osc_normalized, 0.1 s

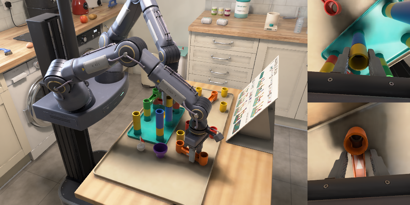R 630 -170 31, -1 0 -100, -28 -96 0, 42. L 456 -1 142, 0 0 -100, -72 -69 0, 33. Base. Camera 772 -901 761, -33 77 -55, 92 39 -2

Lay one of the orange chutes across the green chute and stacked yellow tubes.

[-0.002, 0.000, 0.000, 0.000, 0.000, 0.000, 0.96, -0.002, 0.001, -0.010, 0.000, 0.000, 0.000, 0.98, 0.000, 0.000, 0.000]
